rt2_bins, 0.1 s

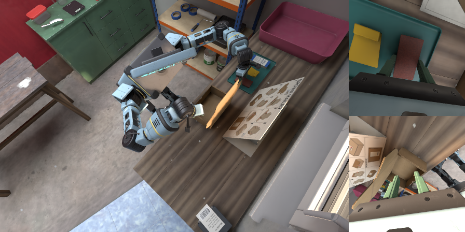R 524 -139 1026, 10 39 -92, -74 -59 -33, 40. L 598 319 842, 23 -2 -97, -3 -100 1, 55. Base. Camera 722 -455 1841, -33 27 -91, 80 58 -12

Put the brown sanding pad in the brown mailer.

0 128 127 131 132 131 124 162 127 127 138 128 128 128 132 128 128 128
